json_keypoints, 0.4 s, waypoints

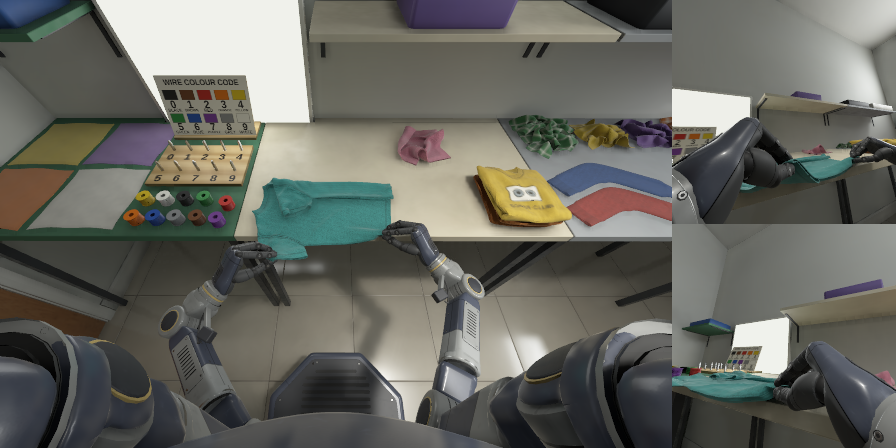R 470 -140 790, 46 82 -34, 59 0 81, 0, tips 15 36 125, 20 49 125, 5 49 126, -12 47 122, -27 49 109. L 384 159 820, 46 -82 -34, -59 0 -81, 0, tips 14 -36 125, 18 -51 125, 4 -49 126, -12 -47 122, -27 -49 109. Base. Head 0 55. Camera 104 0 1356, 57 0 -82, 0 -100 0
{"right": {"points": [415.1, -239.0, 830.2, 464.1, -140.3, 781.6, 475.9, -140.3, 797.8], "thumb": [14.5, 36.4, 125.5], "index": [19.9, 49.3, 125.1], "middle": [4.7, 48.9, 126.1], "ring": [-12.3, 47.0, 122.0], "little": [-27.3, 49.3, 108.9]}, "left": {"points": [328.0, 257.0, 860.9, 377.7, 158.8, 812.1, 389.5, 158.7, 828.3], "thumb": [14.2, -36.0, 125.2], "index": [18.2, -50.5, 125.5], "middle": [4.1, -48.9, 126.0], "ring": [-12.3, -47.4, 121.9], "little": [-27.4, -48.8, 109.5]}, "base": [0.0, 0.0, 0.000], "head": [0.002, 0.958]}

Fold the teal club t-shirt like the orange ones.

{"right": {"points": [430.9, -239.7, 856.0, 468.6, -141.3, 797.6, 483.8, -141.4, 810.8], "thumb": [18.0, 64.9, 113.7], "index": [19.5, 35.5, 119.3], "middle": [5.0, 40.4, 121.3], "ring": [-12.9, 46.9, 121.1], "little": [-27.2, 49.8, 108.9]}, "left": {"points": [371.2, 255.6, 917.6, 409.5, 157.6, 858.9, 424.6, 157.7, 872.0], "thumb": [17.5, -63.4, 114.3], "index": [19.3, -35.5, 119.6], "middle": [4.8, -40.7, 121.5], "ring": [-12.2, -48.0, 121.8], "little": [-27.5, -49.5, 109.2]}}
